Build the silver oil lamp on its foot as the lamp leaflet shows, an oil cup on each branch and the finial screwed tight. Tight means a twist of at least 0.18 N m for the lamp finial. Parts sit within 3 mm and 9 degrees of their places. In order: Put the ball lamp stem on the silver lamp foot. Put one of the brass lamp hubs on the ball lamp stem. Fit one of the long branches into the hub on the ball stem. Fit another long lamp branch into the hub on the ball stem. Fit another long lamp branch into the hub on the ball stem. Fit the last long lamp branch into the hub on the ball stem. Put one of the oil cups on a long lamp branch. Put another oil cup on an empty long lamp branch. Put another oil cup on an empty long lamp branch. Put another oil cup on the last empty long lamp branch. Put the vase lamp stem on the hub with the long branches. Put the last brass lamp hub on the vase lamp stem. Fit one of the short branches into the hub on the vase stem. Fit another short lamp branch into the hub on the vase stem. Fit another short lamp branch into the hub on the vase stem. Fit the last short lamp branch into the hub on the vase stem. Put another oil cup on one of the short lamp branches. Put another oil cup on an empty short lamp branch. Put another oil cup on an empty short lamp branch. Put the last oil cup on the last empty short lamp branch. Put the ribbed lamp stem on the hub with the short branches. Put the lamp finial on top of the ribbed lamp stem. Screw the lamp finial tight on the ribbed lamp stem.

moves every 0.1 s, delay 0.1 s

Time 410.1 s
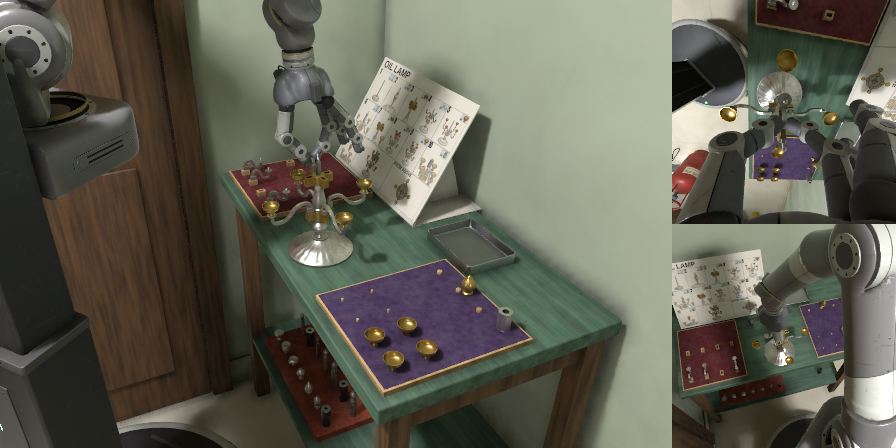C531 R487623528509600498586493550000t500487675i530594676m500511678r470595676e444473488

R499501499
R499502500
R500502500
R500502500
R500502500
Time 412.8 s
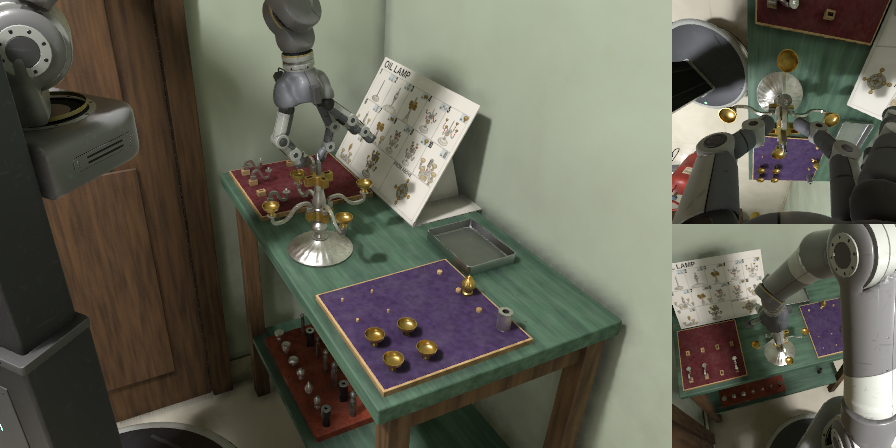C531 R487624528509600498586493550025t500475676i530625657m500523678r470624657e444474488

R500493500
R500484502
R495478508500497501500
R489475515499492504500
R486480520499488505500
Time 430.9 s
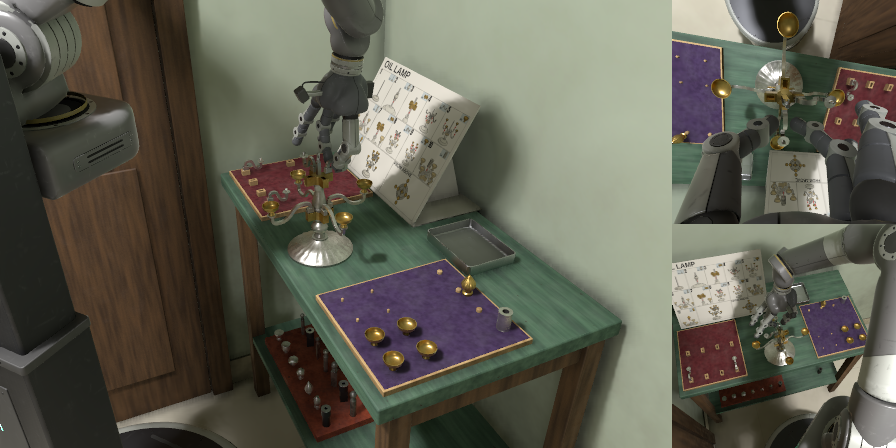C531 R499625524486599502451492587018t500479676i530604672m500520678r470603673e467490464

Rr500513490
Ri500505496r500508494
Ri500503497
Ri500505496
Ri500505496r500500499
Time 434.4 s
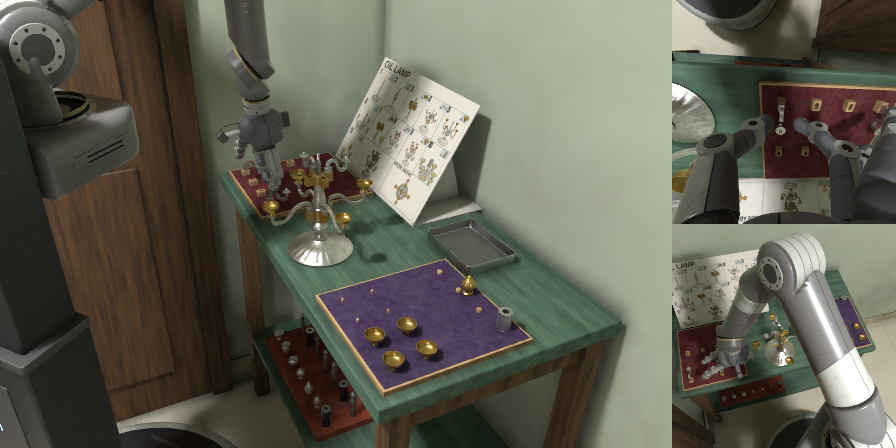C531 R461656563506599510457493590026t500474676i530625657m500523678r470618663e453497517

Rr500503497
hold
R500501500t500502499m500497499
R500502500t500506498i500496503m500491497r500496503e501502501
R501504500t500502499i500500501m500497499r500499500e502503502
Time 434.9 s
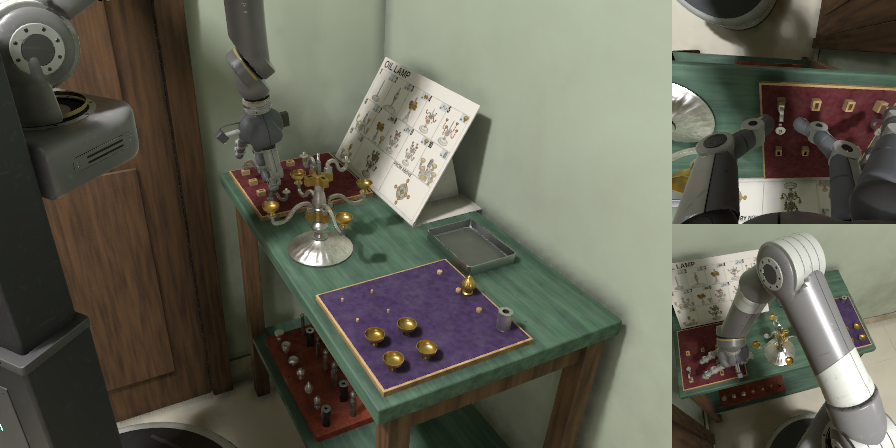C531 R461656563506599510457494590025t500475676i530625657m500523678r470625657e453497517

R503505500t500505499i500496503m500492498r500496503e501504503
R504506501501500499500t500499501i500502499m500501501r500502498e501505504
R503507501t500503500i500497503m500495499r500499502e501505504
R503507500t500498501i500502498m500506502r500503498e500505505
R502507501t500498501
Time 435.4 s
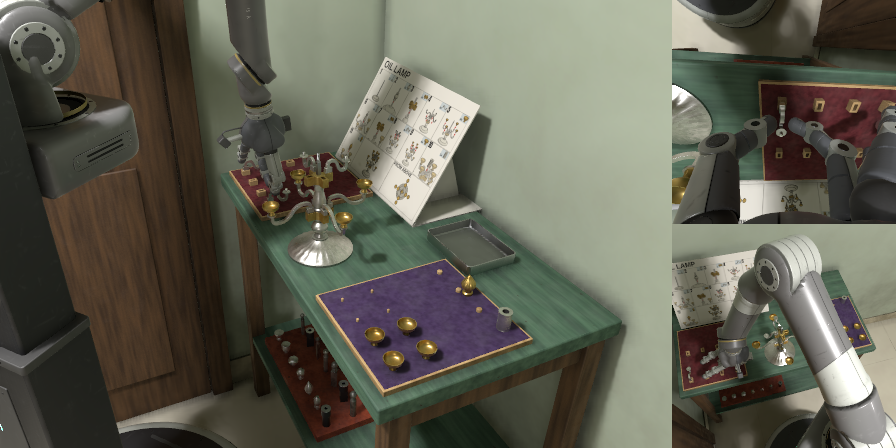C531 R463659563507599511457493590014t500478675i530624658m500516676r470623658e454500518

R501506501i500505496
R501506500i500503497r500503497
R500504500i500503497
R500503500i500505496
Ri500503497
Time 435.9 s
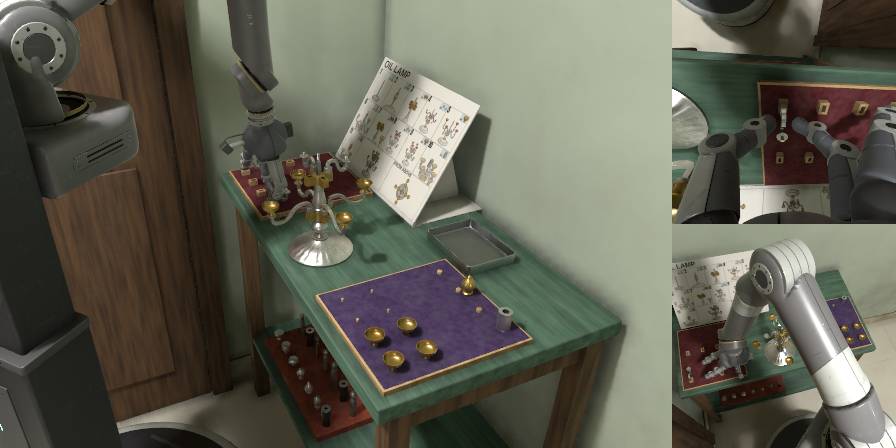C531 R463662564507599511457493590021t500477676i530619662m500521678r470622659e454502521

Ri500503497
Ri500505496
Ri500503497
Ri500504497
Rt500505500i500504496m500496500r500502498
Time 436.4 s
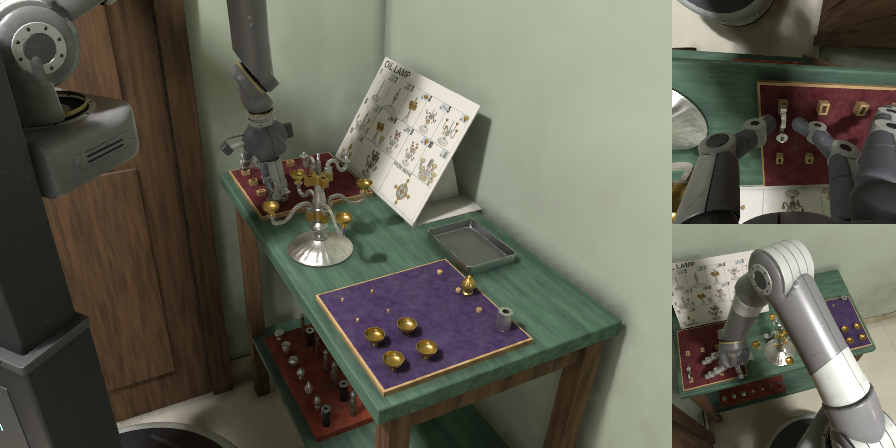C531 R463663564507599511457493590021t500477676i530620661m500521678r470622659e454502521

hold
Rt500505500m500495500
Rt500505500m500495500r500503497
Rt500505500m500495500
Rt500505500m500495500
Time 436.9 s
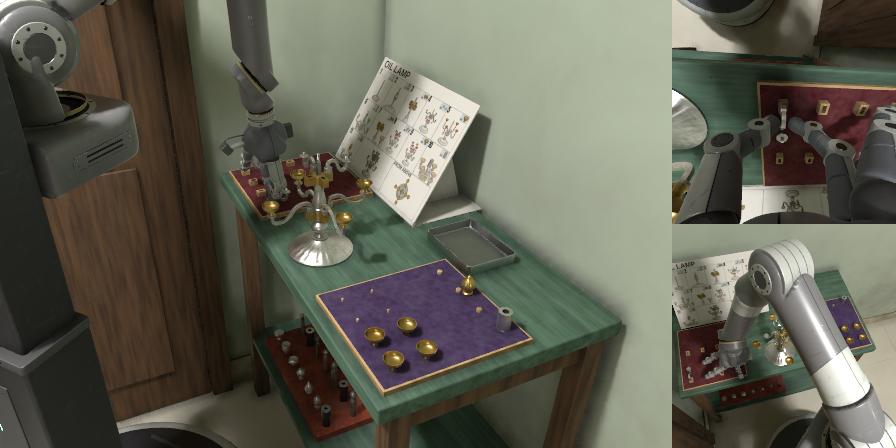C531 R463663564507599511457493590009t500483676i530620661m500515678r470621660e454502521

Rt500505500m500495500
Rt500501500m500495500
Rt500503499i500504496m500496498
Rt500507497i500501499m500489495r500501499
Rt500512494i500497502m500483491r500496503
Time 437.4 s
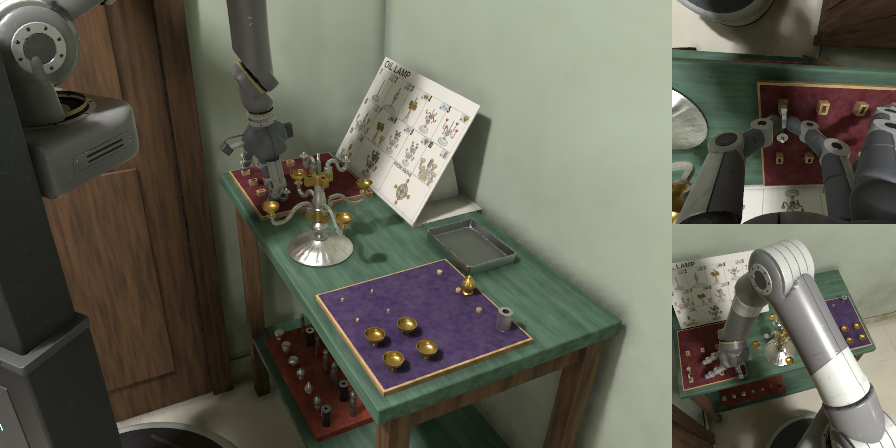C531 R463663564507599511457493590003t500486676i530619662m500512678r470621661e454502521

Rt500512494i500495504m500483491r500493505
Rt500512495i500495504m500482492r500493505
R500499500i500497502r500496503
R500498500i500497502
R500496500r500501499
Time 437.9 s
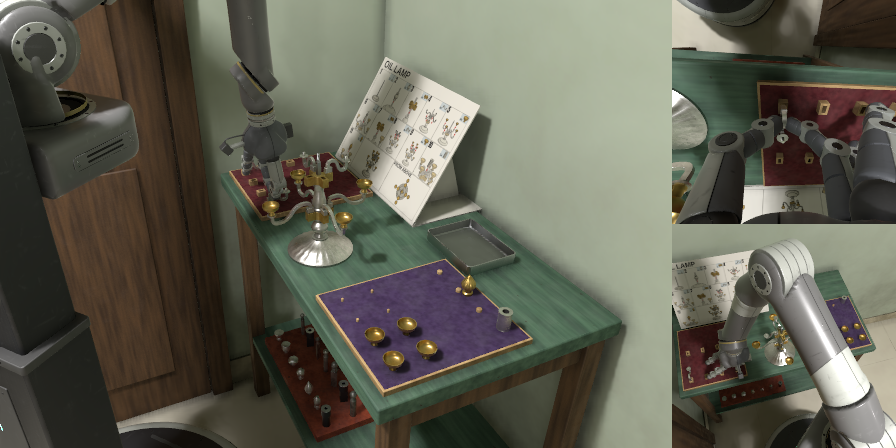C531 R463663564507599511457493590000t500487675i530610669m500511678r470607671e454502521

R500495500i500497502
R500495499
R500494499
R499492500
R499492500
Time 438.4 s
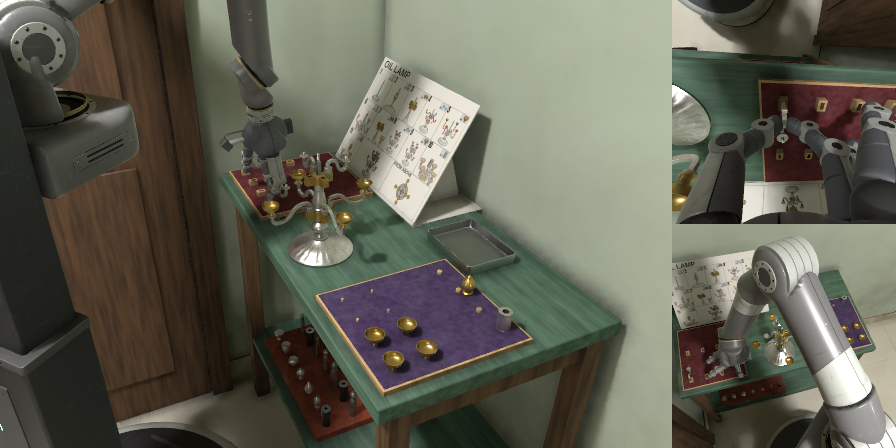C531 R464660564507599511457493590000t500487675i530607671m500511678r470604673e454501519

R498490500
R496487501
R494480501499501500500
R493471498499503500500
R495467494499505500500
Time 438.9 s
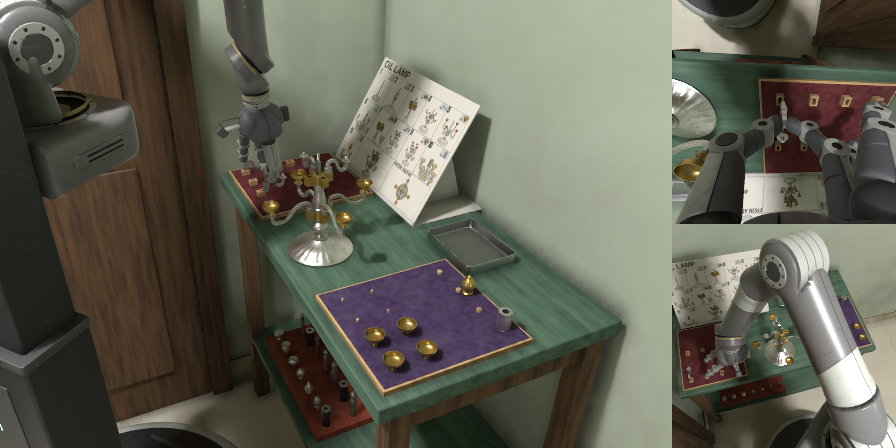C531 R461651564508599510458494591000t500487675i530607671m500511678r470603673e452495515

R499466491498507500500
R500467489497508500500
R499467488497508499500
R499467487497509499500
R500468486497510500500
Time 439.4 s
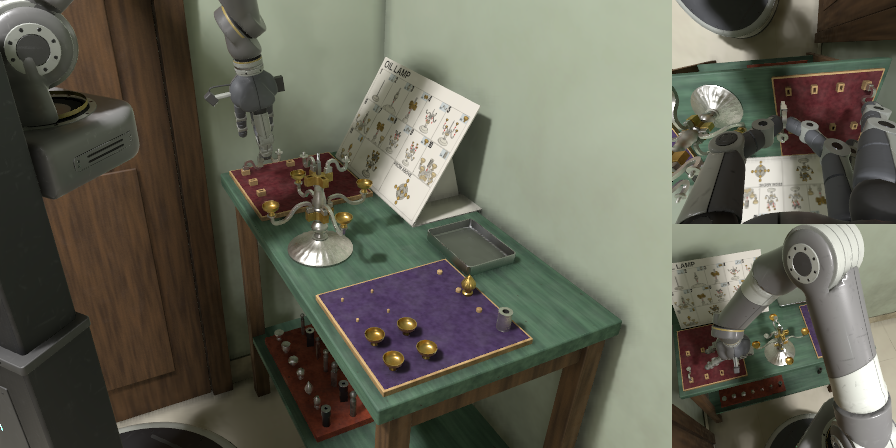C531 R460633558510599506471498596000t500487675i530607671m500511678r470603673e446482504

R503473482498511501500
R507479476499513500500
R509482471500515500500
R510482469500515500500
R510482469499515501500
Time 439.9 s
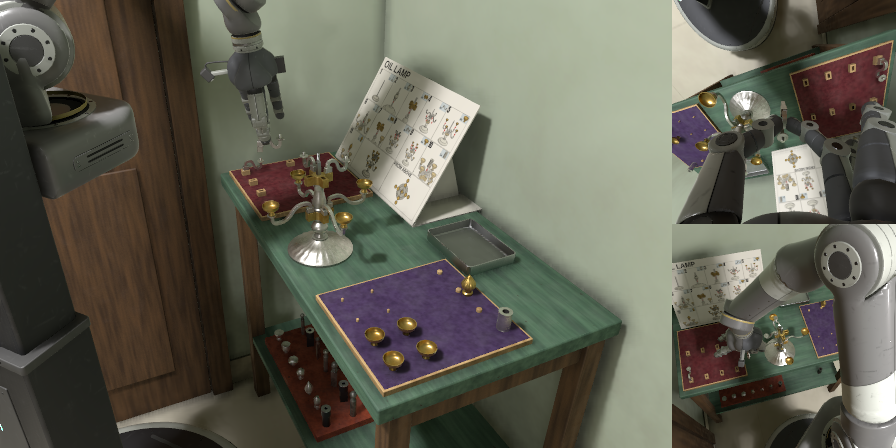C531 R463619545511599502496499600000t500487675i530607671m500511678r470603673e438471492

R509484469499515501500
R510484469499515500500
R510483469499515500500e485489479
R512486471500515500500
R515492475500516500500
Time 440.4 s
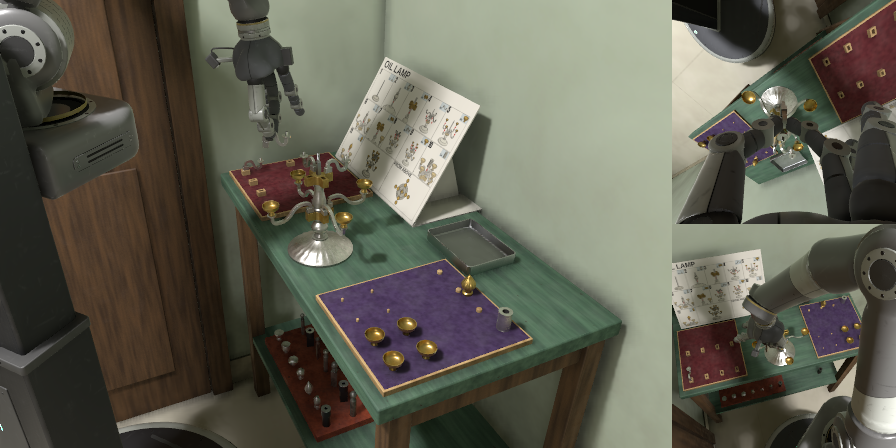C531 R468610528511599498524499597000t500487675i530607671m500511678r470603673e430464480

R517497479499516500500
R518499481499516500500
R519499480500517500500
R519499480500517500500
R519500481499516500500
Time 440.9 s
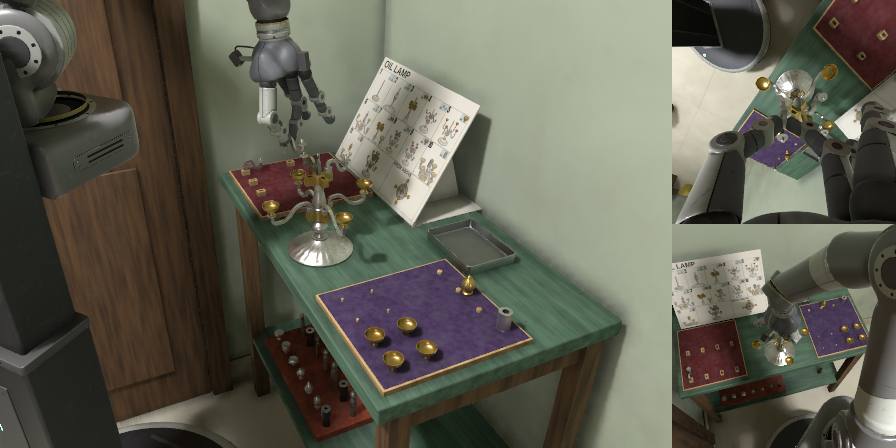C531 R479608516509599495556499583000t500487675i530607671m500511678r470603673e430463476

R520500482499516500500
R520501486500516499500
R519503493501516497500
R519507501501516496500
R520510506501516496500
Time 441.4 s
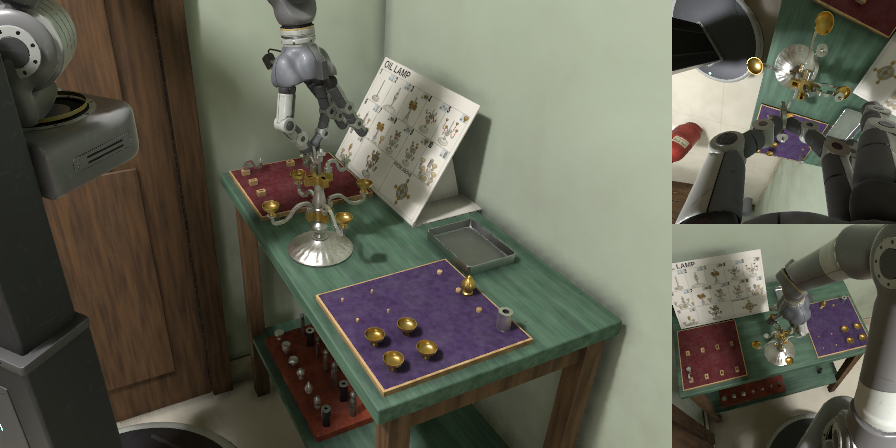C531 R489610510509599493577497564000t500487675i530607671m500511678r470603673e433465475

R517514509501512496500
R510517510
R503517509500501499500e515510507
R500514506e511508504
R499510501e505504503
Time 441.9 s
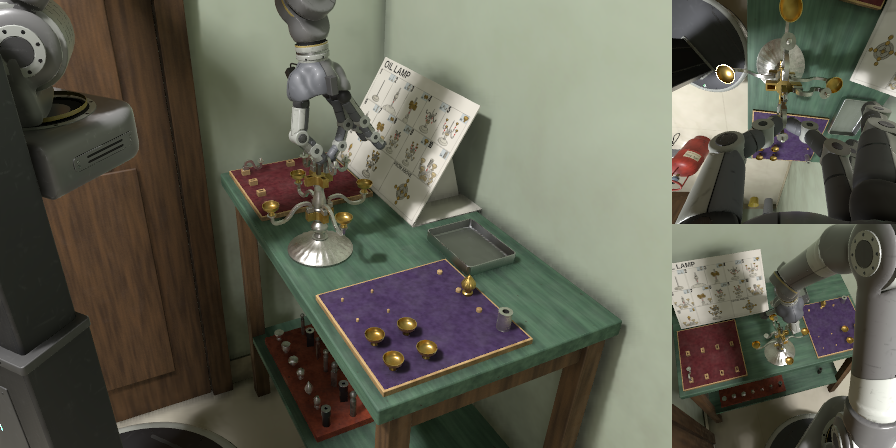C531 R495618515512599492585494552000t500487675i530607671m500511678r470603673e442470481

Re501501502
hold
hold
hold
R501500500501500499500
R501501500501500498500
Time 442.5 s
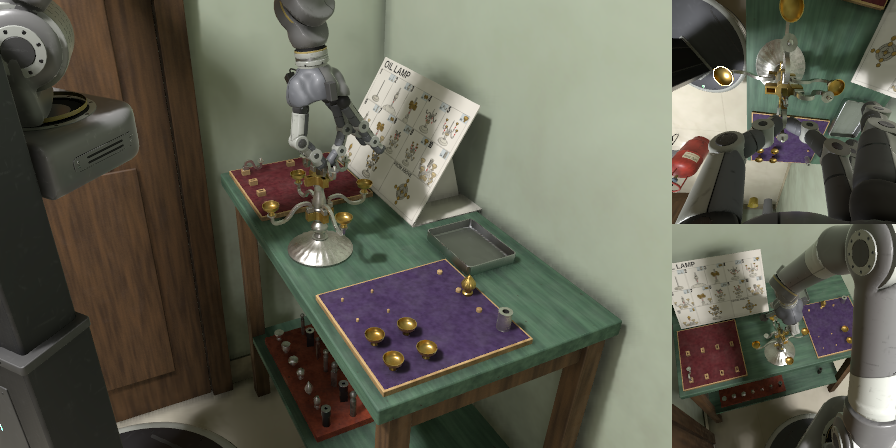C531 R495620515512599492585494552000t500487675i530607671m500511678r470603673e443472482

R500502500
R500502501
hold
hold
hold
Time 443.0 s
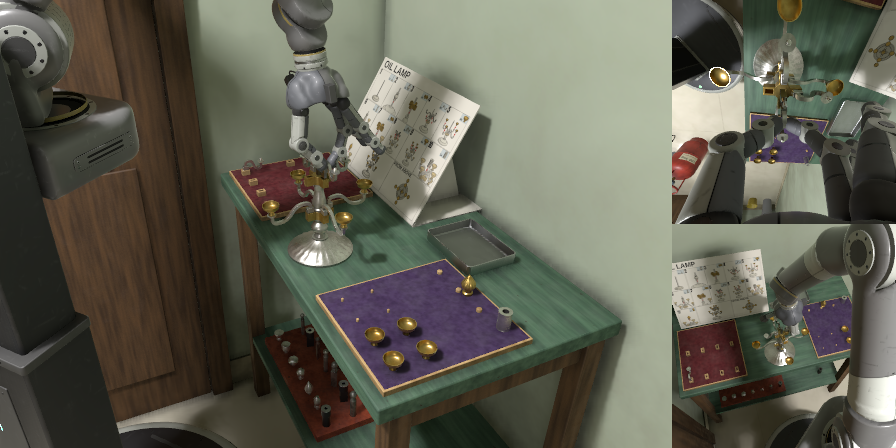C531 R495621515514599493585492552000t500487675i530607671m500511678r470603673e443472483

hold
R500500500
hold
R499500499
R499501500
R500501500
R500501500
hold
R499501500
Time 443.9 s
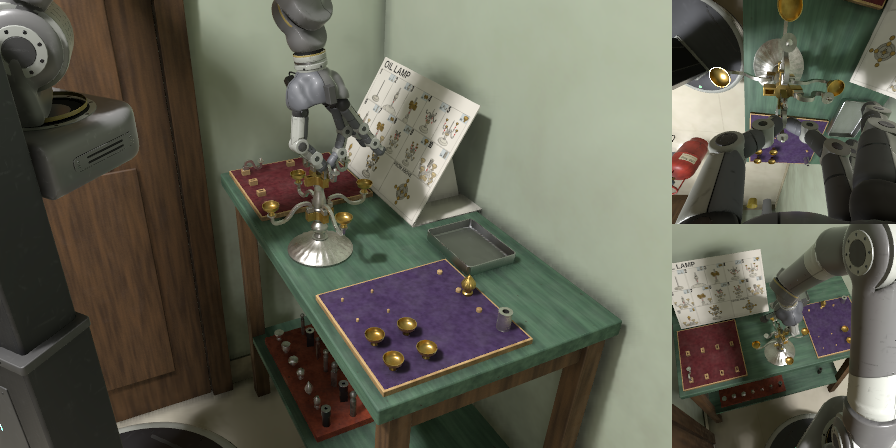C531 R495621515514599493585492552000t500487675i530607671m500511678r470603673e444472483

hold
R500501500
R500501499
hold
R500500500
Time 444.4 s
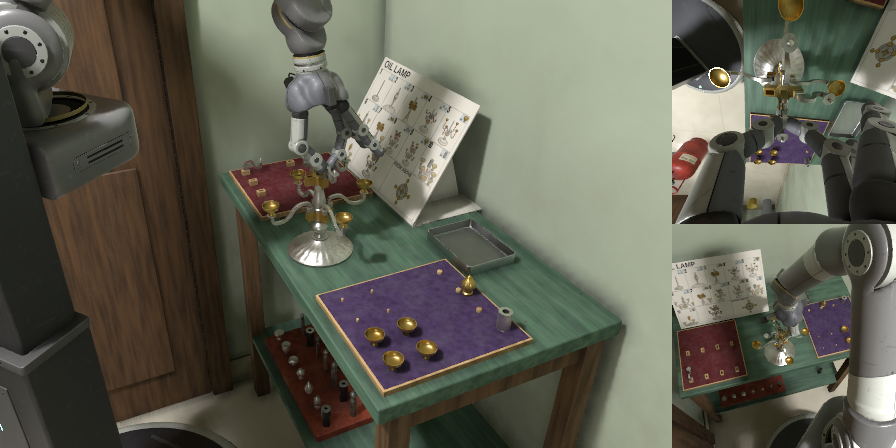C531 R495622515514599493585492552000t500487675i530607671m500511678r470603673e444472483

hold
R500500500
hold
R500500500
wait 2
R500501500
R500502500
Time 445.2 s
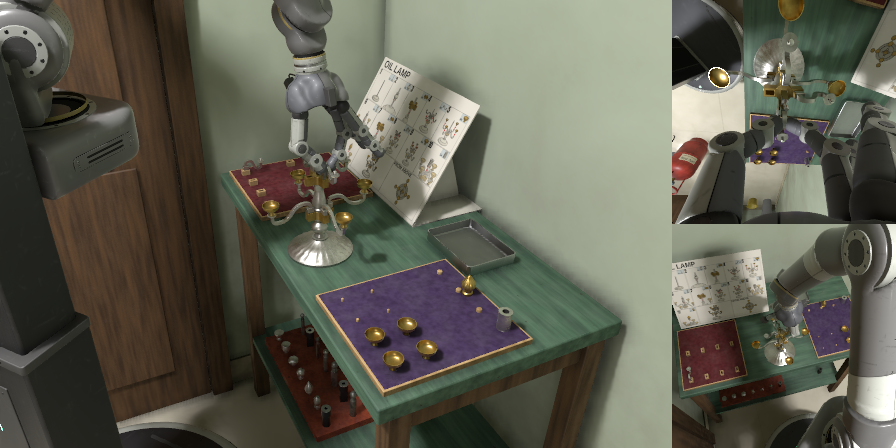C531 R495622515514599493585492552000t500487675i530607671m500511678r470603673e444472483

R501502501
hold
R500501500
R500502499
hold
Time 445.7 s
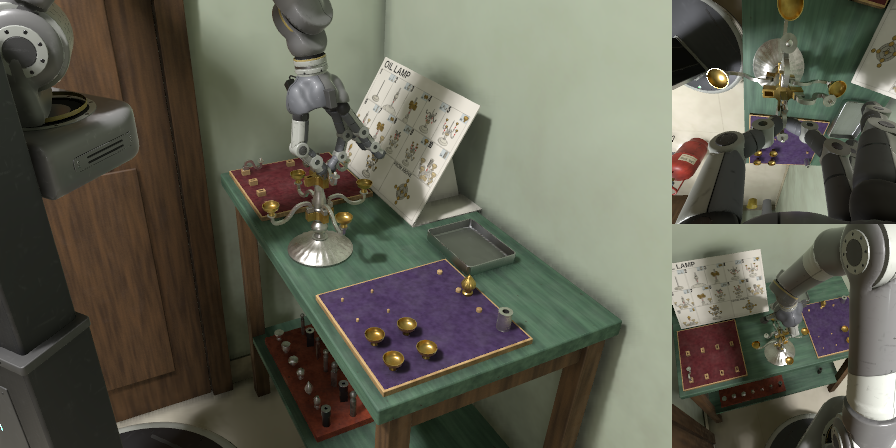C531 R495623515514599493585492552000t500487675i530607671m500511678r470603673e445473484

R499502500
hold
R499502500
R500502500
hold
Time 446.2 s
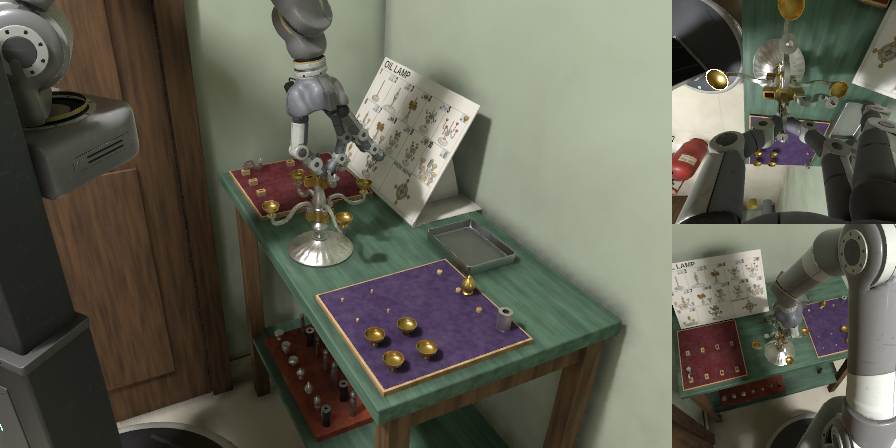C531 R495624515514599493585492552000t500487675i530607671m500511678r470603673e445473484

hold
hold
Rt500506498m500490496r500502499
Rt500501500m500499500r500501500
Rt500499500m500501500
Rt500497500m500502500
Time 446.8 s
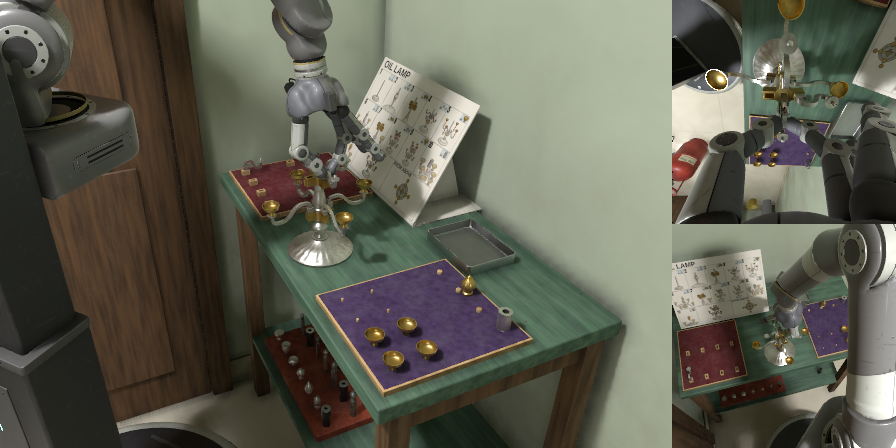C531 R495625515514599493585492552003t500486676i530607671m500513678r470603673e445473484

Rt500496499m500503499r500499501
Rt500491500i500505497m500508500r500506497
Rt500490500i500510493m500510500r500513491
Ri500513490r500514490
Ri500511491r500508494
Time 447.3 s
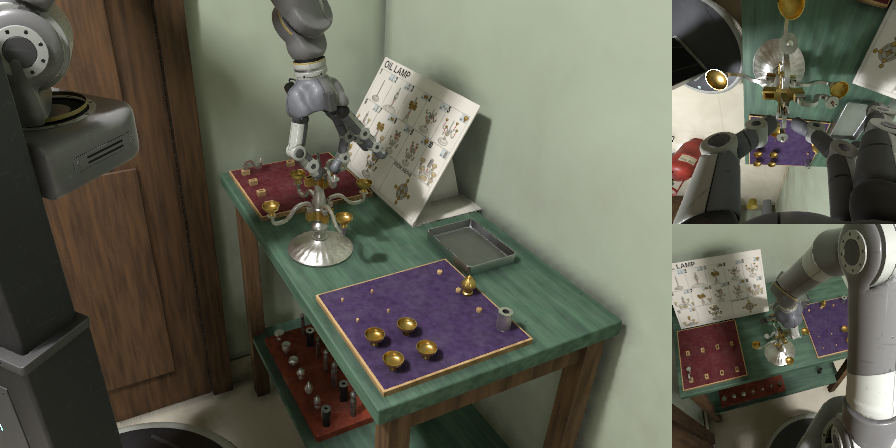C531 R495625515514599493585492552020t500477676i530614666m500521678r470611668e445474484

Ri500508493r500505496
Ri500505496r500506495
Ri500505496r500507494
Ri500504496r500506495
hold
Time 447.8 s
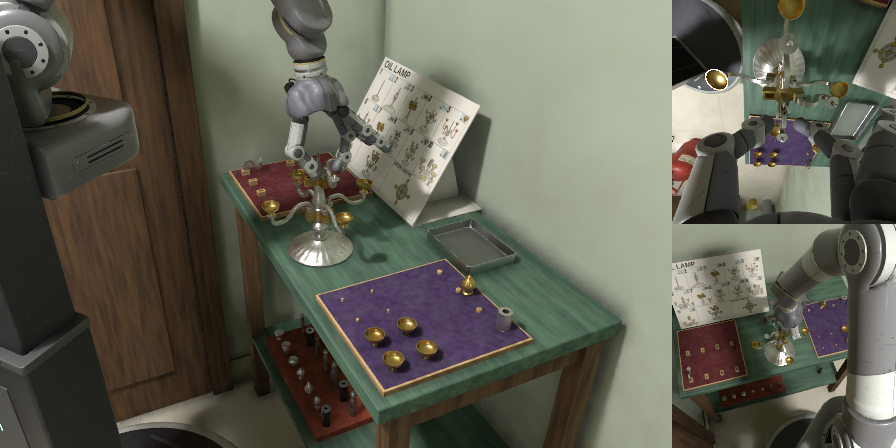C531 R495625515514599493585492552026t500475676i530622659m500524678r470622659e445474484

Ri500503497
R501495500i500505496
R501486499
R500477499500503501500i500503497
R498469502500507504500
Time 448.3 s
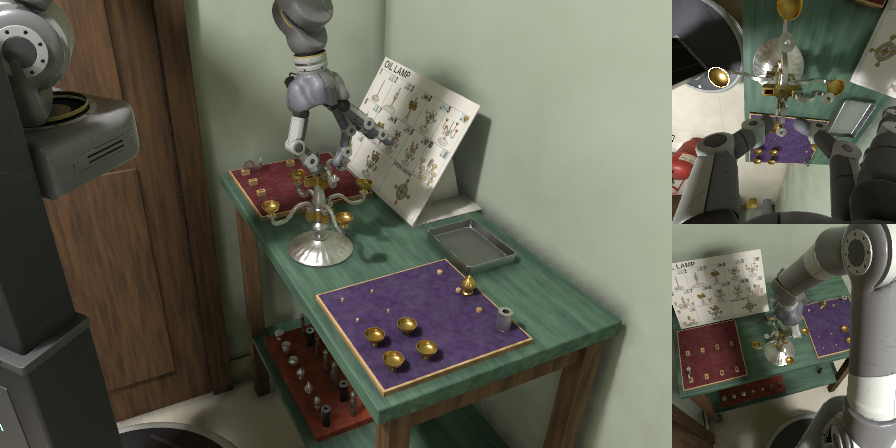C531 R495621514514599493585492551026t500475676i530625657m500524678r470624657e444472483

R495469509500511506500
R491476516500514506500
R486486524500515505500
R482496530500516503500
R481501532500517501500
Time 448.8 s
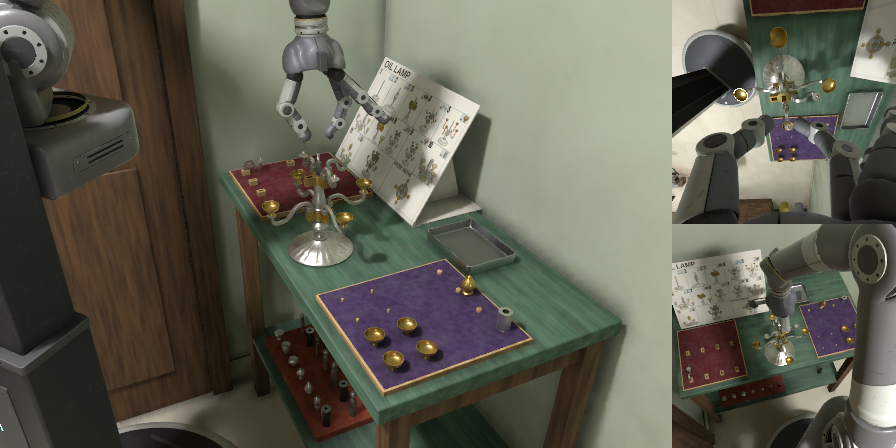C531 R490608523504600491596499530026t500475676i530625656m500524678r470625657e438468481

R481503532500517500500
R481502532501517500500
R481502532501517500500
R481502532500517500500e500505516
R481503532500517500500
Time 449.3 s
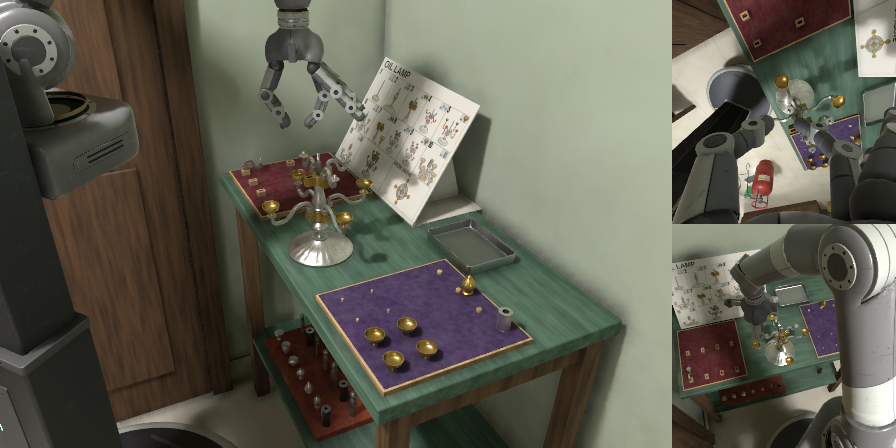C531 R480609541501600491600499496026t500475676i530625656m500524678r470625657e436470491

R481506533500517500500
R481511534500517500500
R482515535500516500500
R482517536501515500500
R481516536501516500500
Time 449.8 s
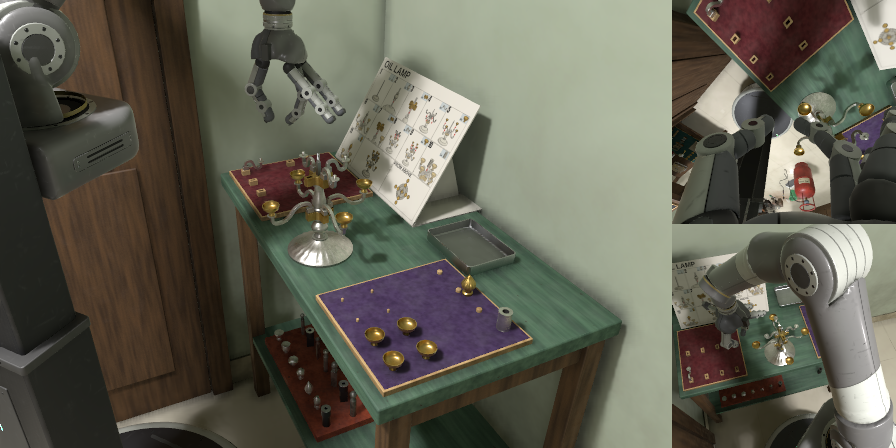C531 R470615560497599490593499464026t500475676i530625656m500524678r470625657e437475504

R481515535500516500500
R481516535500516500500
R481517535500516500500
R481518535501516500500
R480520534501516500500e498520524
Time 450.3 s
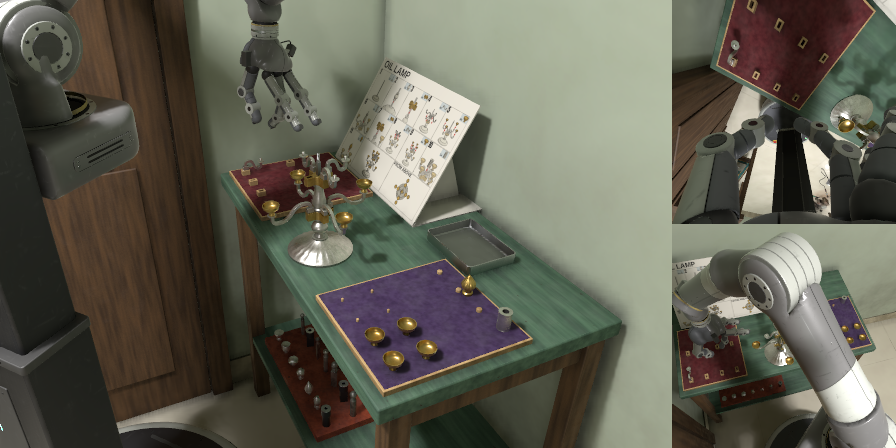C531 R459624580494599491578499437026t500475676i530625656m500524678r470625657e435485519

R482520533500515500500
R484520533500514499500
R484522532500514499500
R485527529499513499500
R487529527498512498500
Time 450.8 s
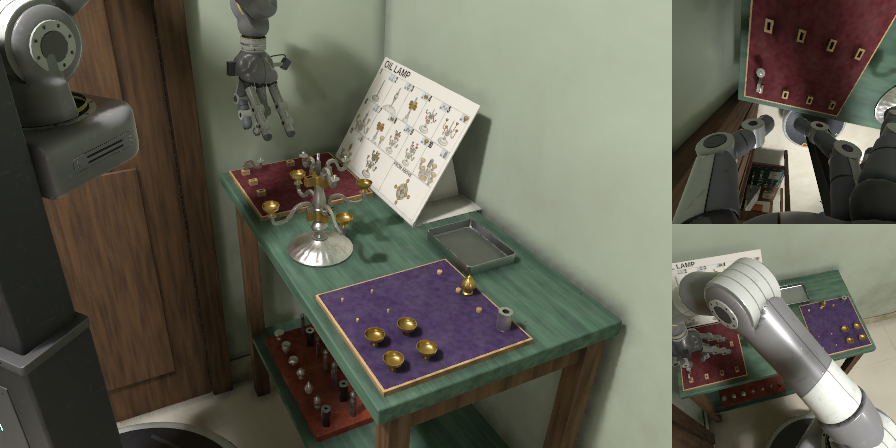C531 R450636598492599491556497418026t500475676i530625656m500524678r470625657e432497534

R487529528498511498500
R489527523499509498500
R493527511500505499500
R498524503
R501519500
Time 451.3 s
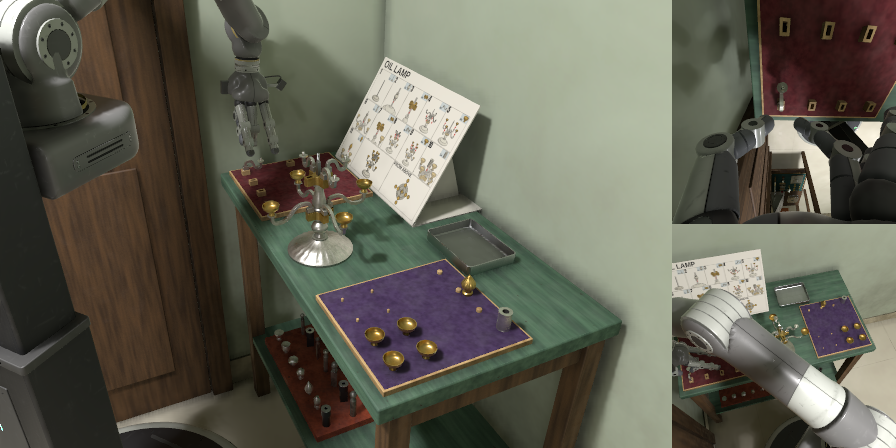C531 R444653608493599489543493410026t500475676i530625656m500524678r470625657e427516547

R501511500
R500504500
hold
hold
hold
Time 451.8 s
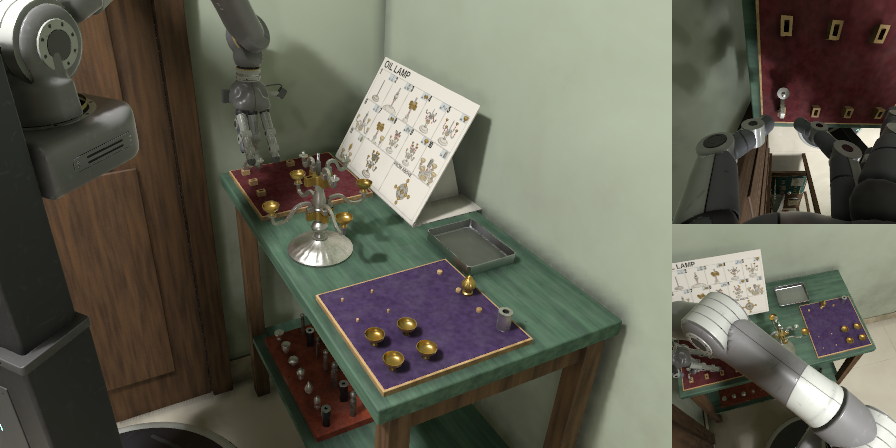C531 R445656609493599490543494410026t500475676i530625656m500524678r470625657e428518548

R500501499
R501503499t500503499i500498502m500495498r500499501
R500505499t500502500i500500501m500498500r500500499
R499507500499501500500t500504499i500498502m500494498r500499501
R499507500t500508497i500495504m500488496r500496504
R499507500t500501500i500500499m500498500r500502498e503505501
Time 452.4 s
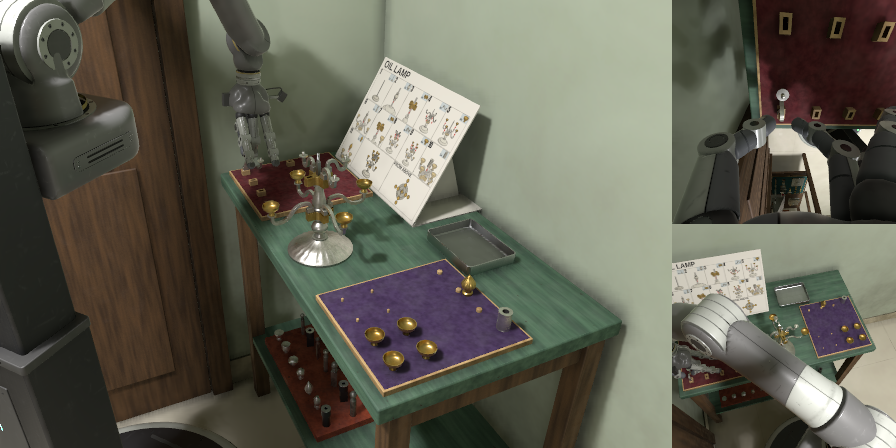C531 R444659608493599489542493410018t500477675i530623658m500519676r470622660e428519549

R500506500t500498501i500504496m500505502r500503497
R500507499t500496502i500505496
R499507499i500505496
R499505500i500505496m500502501
R500503500
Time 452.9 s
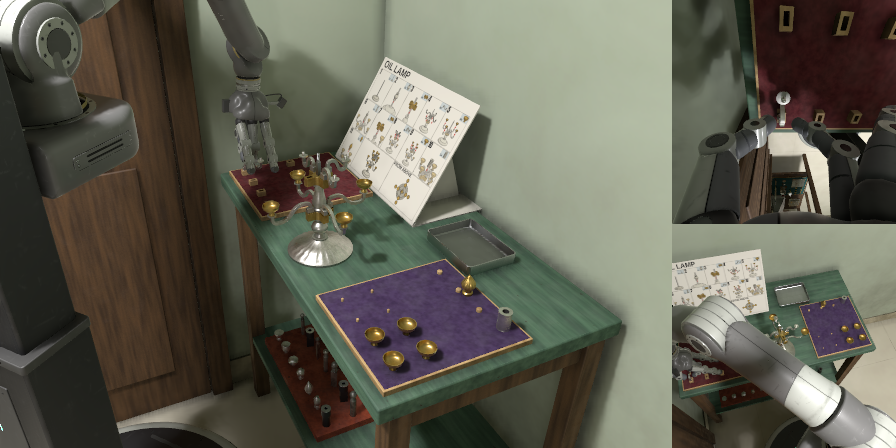C531 R444662608493599489542493410020t500477676i530623659m500521677r470624657e428522550

hold
R501501500
hold
hold
hold
R500499500
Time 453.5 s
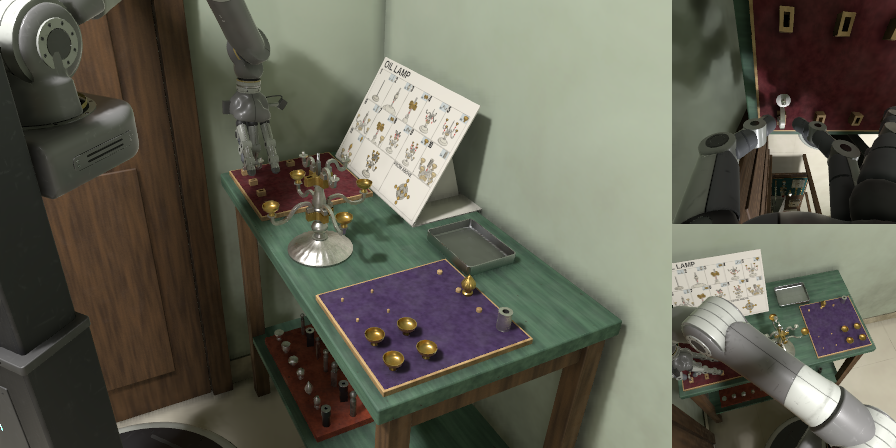C531 R444663608493599489542493410022t500477676i530625657m500522678r470625657e429523550

R500498500
R500498500
hold
R500499500
hold
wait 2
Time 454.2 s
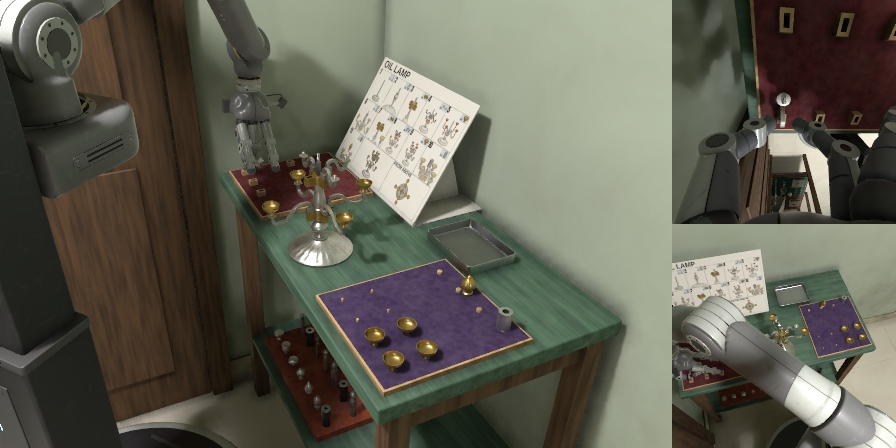C531 R444662608493599489542493410022t500477676i530625657m500522678r470625657e428522550

Rt500505500m500495500
hold
Rt500505500m500495500
Rt500505500m500495500
Rt500505500m500495500
Rt500505500m500495500
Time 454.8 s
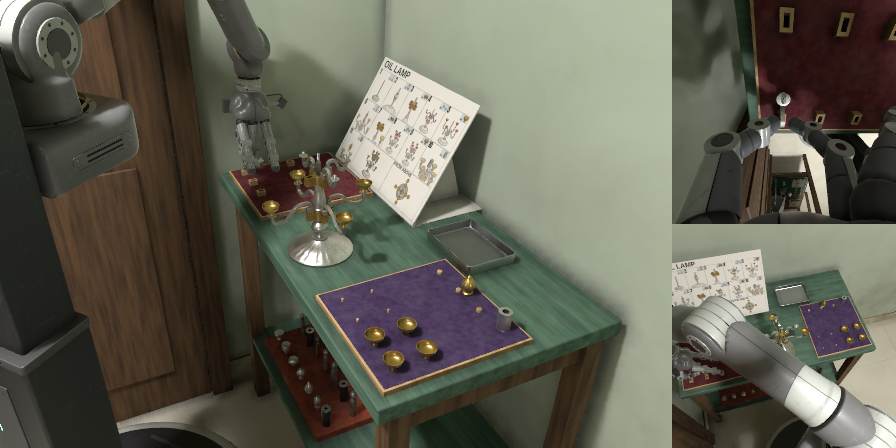C531 R444662608493599489542493410009t500483676i530625657m500515678r470625657e428522550

Rt500505500m500494500
Rt500499500m500494500
Rt500502499i500499501m500496498
Rt500507497i500495504m500489495r500495504
Rt500513494i500493506m500484491r500493506
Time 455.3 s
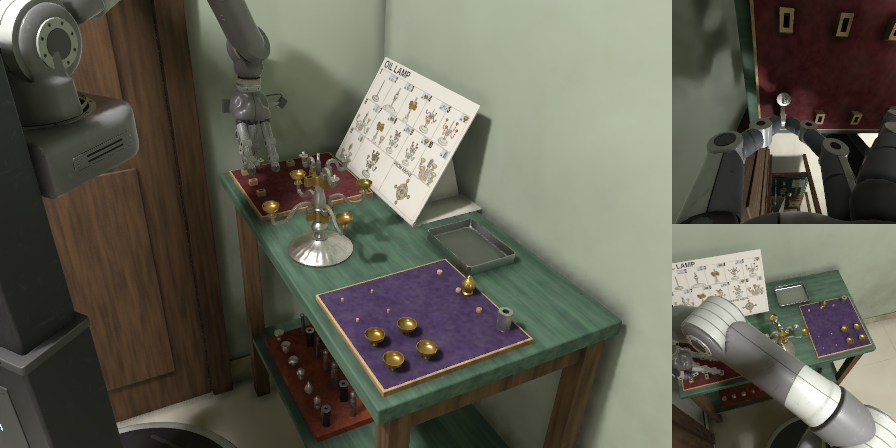C531 R444662608493599489542493410003t500485676i530625657m500510678r470624657e428522550

Rt500514494i500493506m500483491r500492506
Ri500492506m500482491r500492506
R500499500i500492506r500492506
R500497500i500492506r500492505
R500495500i500492505r500492505
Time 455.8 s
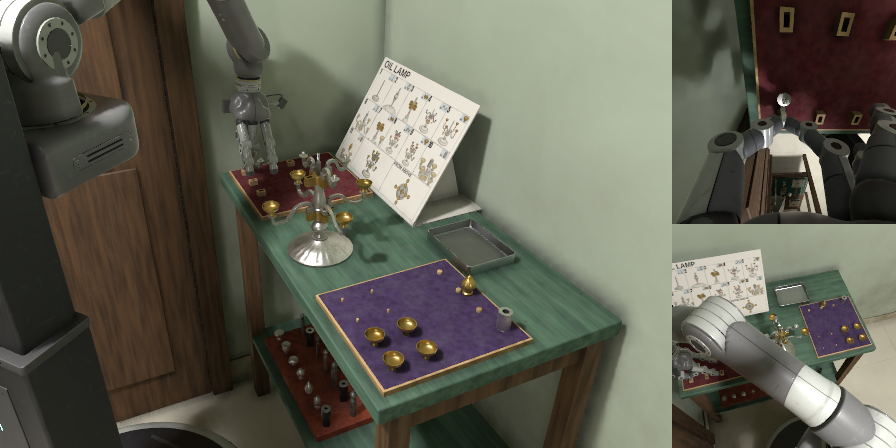C531 R444662608493599489542493410000t500486675i530613667m500510678r470612667e428522550

R500494500i500492505r500492505
R500494500i500493504r500492505
R500494500i500493504r500492504
R500493500r500492504
R499493500
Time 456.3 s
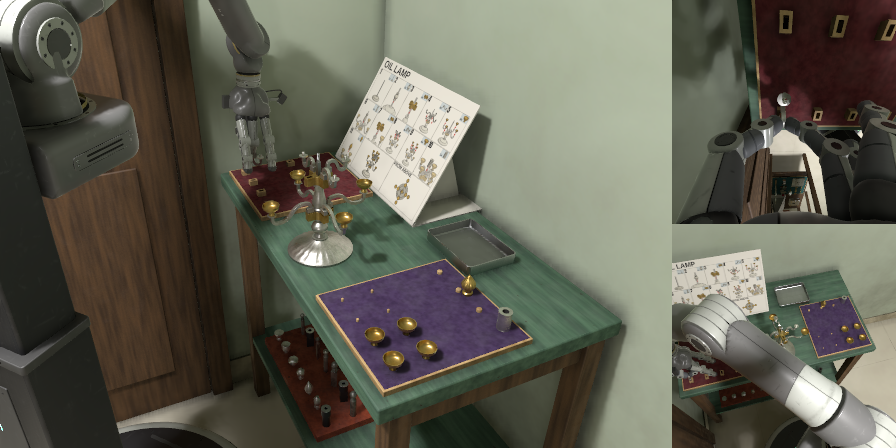C531 R444659608493599489542493410000t500486675i530601674m500510678r470599674e428520549

R500490499501499500500i500497501r500496502
R501486497502497500500
R502481494503494501500
R502474492504492502500i500497501
R503474489503489502500
